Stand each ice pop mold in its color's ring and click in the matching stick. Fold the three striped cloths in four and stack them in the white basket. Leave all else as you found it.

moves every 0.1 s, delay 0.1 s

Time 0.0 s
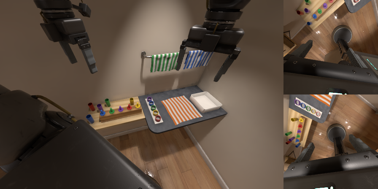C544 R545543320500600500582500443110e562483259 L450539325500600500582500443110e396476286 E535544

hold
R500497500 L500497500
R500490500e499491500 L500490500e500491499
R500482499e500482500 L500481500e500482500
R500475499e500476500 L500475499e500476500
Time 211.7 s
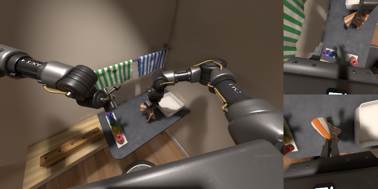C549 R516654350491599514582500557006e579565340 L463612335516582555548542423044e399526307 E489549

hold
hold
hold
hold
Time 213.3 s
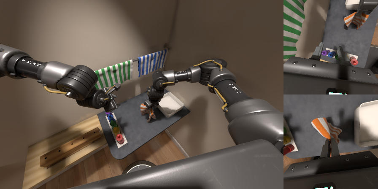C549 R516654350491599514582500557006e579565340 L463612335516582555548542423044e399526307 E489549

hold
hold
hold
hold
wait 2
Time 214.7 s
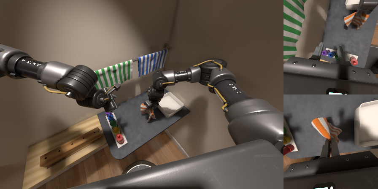C549 R516654350491599514582499557006e579565340 L463612335516582555548542423044e399526307 E489549

R519499512502501498500
R521500514502501498500
R522500514502501498500
R522499514502501497500
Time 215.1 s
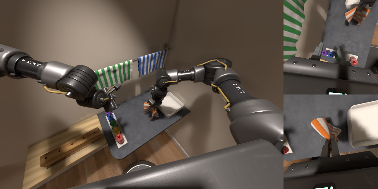C549 R523654354494598516583496556006e584564339 L463612335516582555548542423044e398526307 E489549

R522499514502501497500
R521501514502501497500
R521502514502501497500
R521504514502501498500
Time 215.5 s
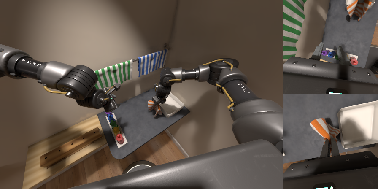C549 R532654360498598518583492555006e589563338 L463612335516582555548542423044e399526307 E489549

R521505513502501498500
R521507513502500498500e509499497
R520508512502500498500
R520508512502500498500
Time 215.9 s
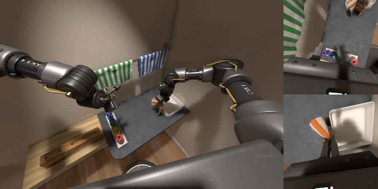C549 R540656365501598521583488554006e593563337 L463612335516582555548542423044e398526307 E489549

R520509512501500498500
R520509512501500498500
R520510512501500498500
R520511512502500498500
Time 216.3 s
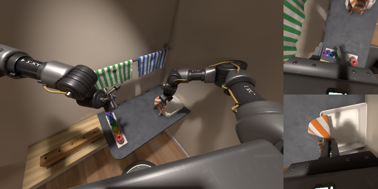C549 R548659370503597523583485554006e597564335 L463612335516582555548542423044e398526307 E489549

R519512512502500498500
R518513511
R518513511501500498500
R518514511
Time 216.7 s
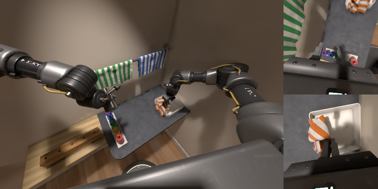C549 R556664375506597524582482554006e599567334 L463612335516582555548542423044e398526307 E489549

R517513511501500499500
R514511508501500499500
R510508506501500499500
hold
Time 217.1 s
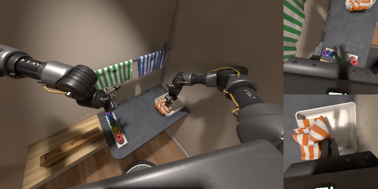C549 R563669379508597525582480554006e601570333 L463612335516582555548542423044e398526307 E489549

hold
hold
hold
hold
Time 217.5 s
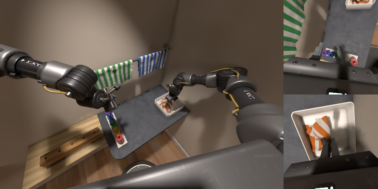C549 R564670380508596526582479553006e601570332 L463612335516582555548542423044e399526307 E489549

hold
hold
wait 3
R499493499e501492501
R497486498499500501500
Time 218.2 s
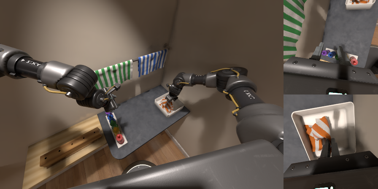C549 R564670380508596526582479553006e601570332 L463612335516582555548542423044e398526307 E489549

R495478497499500502500
R494474496498501503500
R494470496498501503500
R494469496498500502500
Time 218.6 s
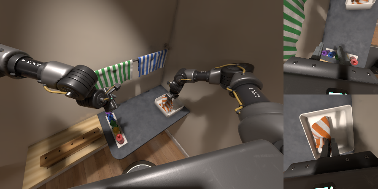C549 R562661379505597524583482553006e602565333 L463612335516582555548542423044e399526307 E489549

R492470495498500502500
R491471494498500503500
R489472493498500503500
R488473492498500503500e500483501
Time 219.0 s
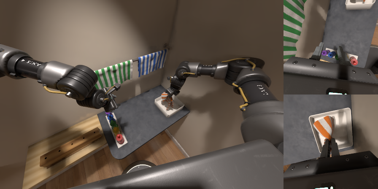C549 R559649377502598522583486554006e605559332 L463612335516582555548542423044e399526307 E489549

R485474491497500504500
R484475490497500504500
R483479489498500505500
R481483487498500505500
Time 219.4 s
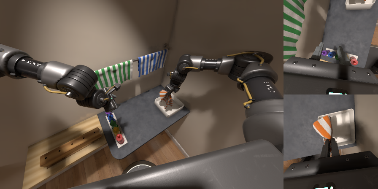C549 R553639373497598519584492554006e605553332 L463612335516582555548542423044e398526307 E489549

R478488486498500506500
R475493484499500507500
R473496483499500508500
R473497483499500509500
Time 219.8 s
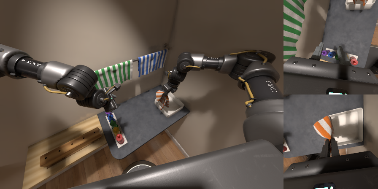C549 R544635367488598517584501554006e605552332 L463612335516582555548542423044e398526307 E489549

R472498482499500509500e500504500
R473499482499500509500e500503500
R478499485499500507500
R484499490500500505500
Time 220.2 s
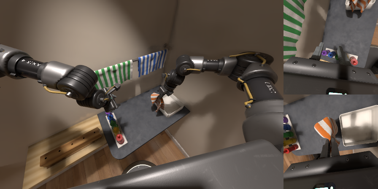C549 R533634360477596516584511554006e605553332 L463612335516582555548542423044e398526307 E489549

R492499495
R497499498500500501500
hold
hold
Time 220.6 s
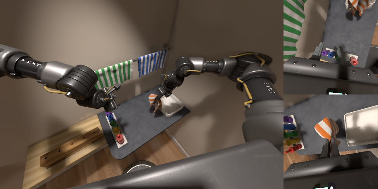C549 R530634358474595516583514553006e605554332 L463612335516582555548542423044e399526307 E489549

hold
hold
hold
hold
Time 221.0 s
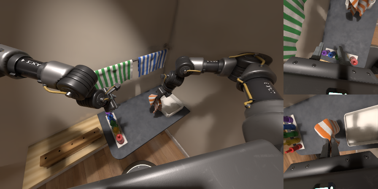C549 R530634358474595516583514553006e605554332 L463612335516582555548542423044e399526307 E489549

R500500500
hold
hold
hold
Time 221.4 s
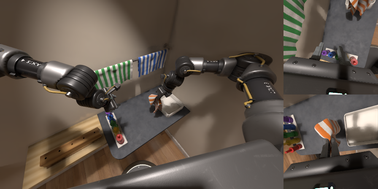C549 R530634359474595516583514553006e605554332 L463612335516582555548542423044e398526307 E489549

hold
hold
hold
hold
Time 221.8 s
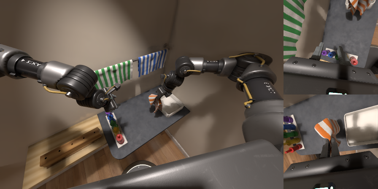C549 R530634359474595516583514553006e605554332 L463612335516582555548542423044e398526307 E489549

hold
hold
hold
hold
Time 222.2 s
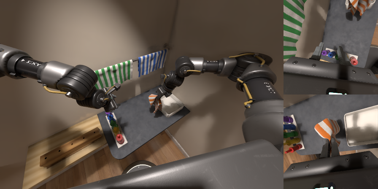C549 R530634359474595516583514553006e605554332 L463612335516582555548542423044e398526307 E489549

hold
hold
hold
hold
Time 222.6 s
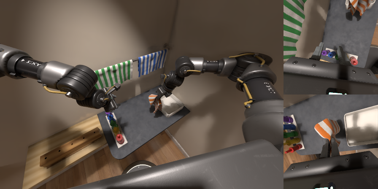C549 R530634359474595516583514553006e605554332 L463612335516582555548542423044e398526307 E489549

hold
hold
hold
hold
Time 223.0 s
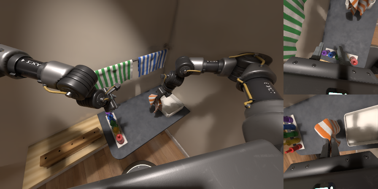C549 R530634359474595516583514553006e605554332 L463612335516582555548542423044e398526307 E489549

hold
hold
hold
L505504500500498497500
L511509499500496494503
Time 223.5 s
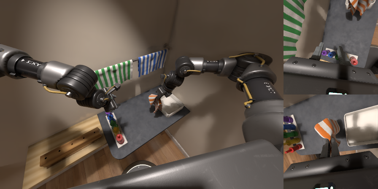C549 R530634359474595516583514553006e605554332 L463612335516582555548542423044e398526307 E489549

L517516499500495490500
L521519499501493488497
L523520500501492487500
L524520499501492487493
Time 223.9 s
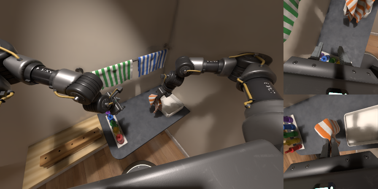C549 R530634359474595516583514553006e605554332 L470618335523579557560535428047e400534310 E489549

L524521499501493487500
L524521499501493487500
L524520499501492486500
L523520499501492486497e503539500
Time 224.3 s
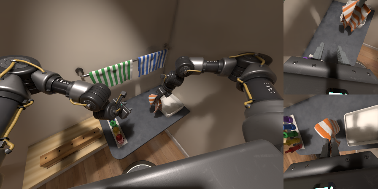C549 R530634359474595516583514553006e605554332 L480626335530574561572524435040e404547313 E489549

L523520499501493486507
L524521499501493487500
L523521500501492487500
L524520501502492487500e495549489
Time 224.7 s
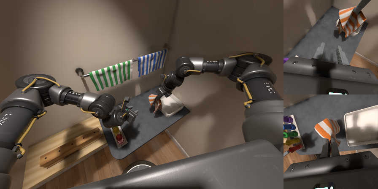C549 R530634359474595516583514553006e605554332 L489635334536567565582510443037e404564312 E489549

L525521505504493488500e502541489
L525522510506493491503e517525498
L526524516508493493500e538509508
L527524519510493495494e557500514
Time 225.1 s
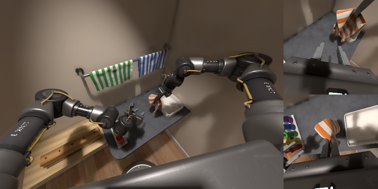C549 R530634359474595516583514553006e606554332 L499644337538558572588500453040e407581309 E489549

L528525521511493495500e565500512
L528524522510493496500e563508505
L527522524509494496504e549519496
L523521524507495497500e531530489
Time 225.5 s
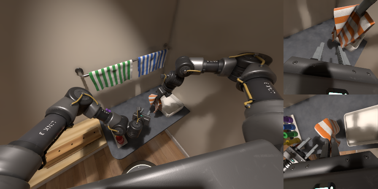C549 R530634358474595516583514553006e605554332 L510654345533546582593500462040e429583312 E489549

L515516522504497498500e512531487
L509511518e502525489
L504505512e498514493
hold
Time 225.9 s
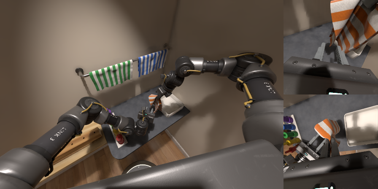C549 R530634359474595516583514553006e605554332 L516660353531541586594500466034e437594308 E489549

hold
hold
hold
hold
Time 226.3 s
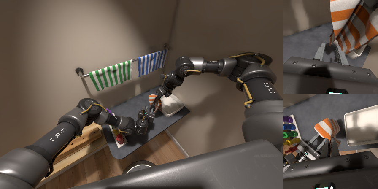C549 R530634359474595516583514553006e605554332 L516661354531541586594500466034e436595307 E489549

hold
hold
hold
hold
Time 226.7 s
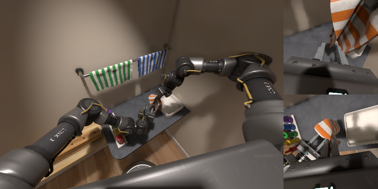C549 R530634359474595516583514553006e605554332 L516661354531541586594500466034e436595307 E489549

hold
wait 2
L500500500500500500503
L502501504
L504503509e500510495
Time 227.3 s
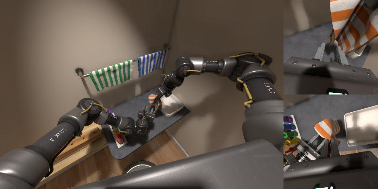C549 R530634359474595516583514553006e605554332 L516661354531541586594500466034e436595307 E489549

L506506514500501500495
L507508517
L507506515e505512493
L505505511500500500505e503512493
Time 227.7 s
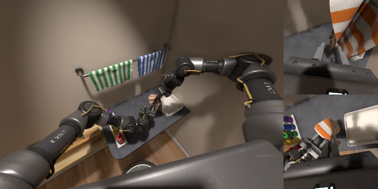C549 R530634359474595516583514553006e605554332 L518663359532541586594500465037e437599305 E489549

L502502505e501508495
hold
hold
L500500500
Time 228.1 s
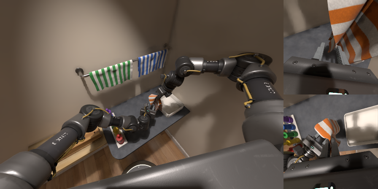C549 R530634359474595516583514553006e605554332 L520664362532541586594500465034e438602303 E489549

hold
L500500500
hold
hold
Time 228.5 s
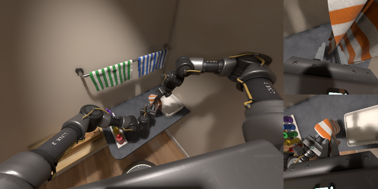C549 R530634359474595516583514553006e605554332 L520664362532541586594500465032e438602303 E489549

L500500500500500500468
hold
hold
hold
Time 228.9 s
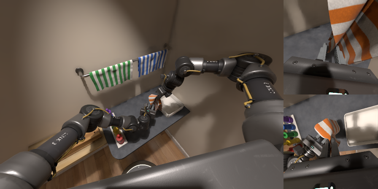C549 R530634359474595516583514553006e605554332 L520664362532541586594500465017e438602303 E489549

hold
hold
hold
hold
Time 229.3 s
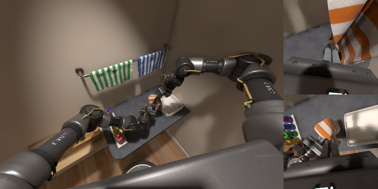C549 R530634359474595516583514553006e605554332 L520664362532541585594500465002e438602303 E489549

hold
hold
L496496497499502501500
L491492493497504502500
L486488490495505503500
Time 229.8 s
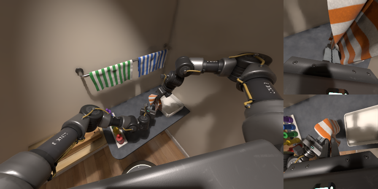C549 R530634359474595516583514553006e605554332 L519664362533541585593500464002e437602303 E489549

L483485489494506503500
L481484488493507503500
L481483487493508503500e463484504
L483483487492508504500e466484503
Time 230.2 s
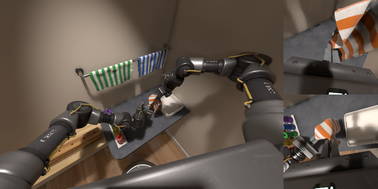C549 R530634359474595516583514554006e605554332 L513658358537549579590501457002e424597306 E489549

L485482488492507504500e471484502
L488482490493507504500
L490482491493507505500
L492482492493508505500
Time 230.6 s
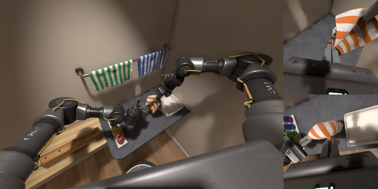C549 R530634359474595516583514554006e605554332 L507651353542558570586501448002e412591307 E489549

L492481493493507505500
L493481493493507505500
L493481493493507505500
L493481493493507505500e499471509
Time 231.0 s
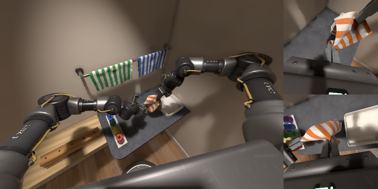C549 R530634359474595516583514554006e605554332 L504644350544567560580501440002e408584308 E489549

L494481493493507505500
L495484494494506505500
L496490495496504504500
R500500500500500500495 L497495497498502502500
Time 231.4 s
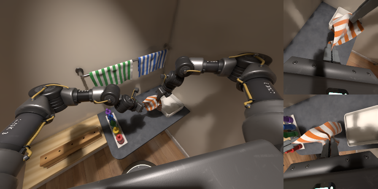C549 R530634358474595516583514554005e605554332 L502637347544575549574500433002e408574311 E489549

hold
hold
hold
hold
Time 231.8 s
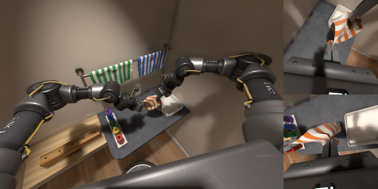C549 R530634358473595516583514554003e605554332 L501635346544577547573500431002e408571312 E489549

hold
hold
R502500501500501500537
hold
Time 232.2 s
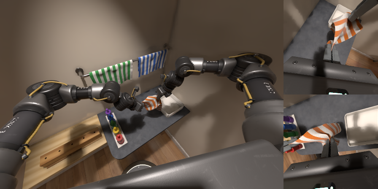C549 R530634358473595516583514554003e605554332 L501635346544577547573500431002e408571312 E489549

hold
hold
hold
hold
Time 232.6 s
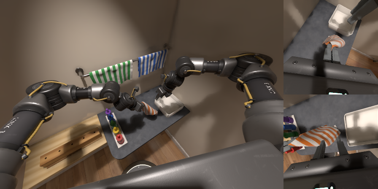C549 R530634359473595516584514553040e606554332 L501635346544577547573501431002e408571312 E489549

hold
hold
L500495501500503500500
L499490501499505501500
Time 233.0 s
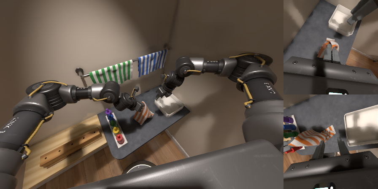C549 R530634359474595516584514553040e606554332 L501635346544577547573501431002e408572312 E489549

L499485502499507502500
L498482502499509502500
L498480503498510503500
L498479503498510503500
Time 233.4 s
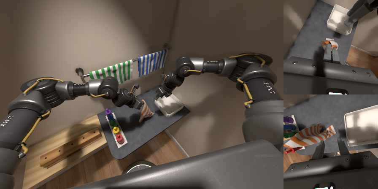C549 R530634359474595516584514553040e606554332 L500630347546578542566501425002e406567312 E489549

L498480503498510503500
L498480502499511502500
L498480503499510502500
L498480503498510503500e500477502
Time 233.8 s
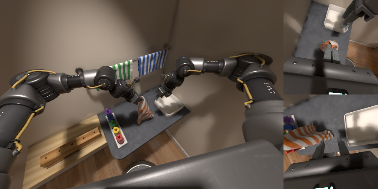C549 R530634359474595516584514553040e605554332 L499622348549581534555502417002e405559313 E489549

L498480503498510503500
L498479503498510503500
L498480502499510503500
L497480503499510503500
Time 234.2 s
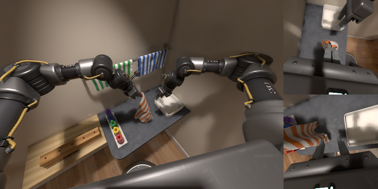C549 R530634359474595516584514553040e606554332 L499614349550583525543502410002e406550314 E489549

L497480502498510503500
L497479503498510502500
L498479503498510502500
L497480503499510503500
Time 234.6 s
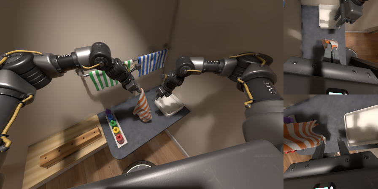C549 R530634359474595516584514553040e606554332 L498606350549585517530501405002e408543314 E489549

L497480503499511503500
L497480502499510503500
L498484502499508502500
L499489501499506502500
